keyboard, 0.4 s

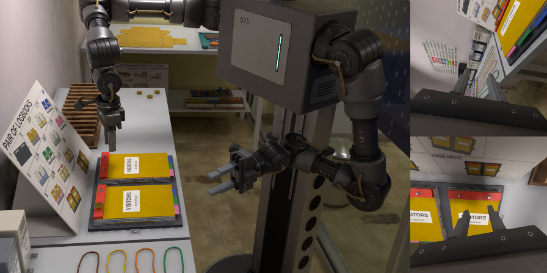R -258 666 1223, 0 100 0, -41 -1 91, 40. L 52 647 995, -82 10 -57, 8 100 5, 40. Base. Camera 1616, 2 46 89, 100 -5 0

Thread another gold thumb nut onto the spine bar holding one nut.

R> a2 f1 w93 q5
